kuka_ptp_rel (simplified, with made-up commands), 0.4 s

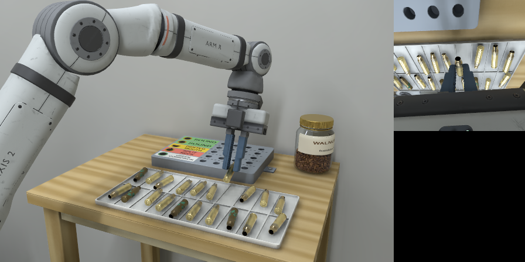R joints -13 32 72 -5 93 -27, 594 104 64, -27 -16 -95, 64 -77 -6, 12. Torso joints 404. Camera 208 -501 355, 43 86 -29, 89 -45 0

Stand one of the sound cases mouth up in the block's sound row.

PTP_REL {A1 -1.11, A2 -2.86, A3 0.47, A4 8.77, A5 -11.15, A6 -4.98}
GRIP(9.5)
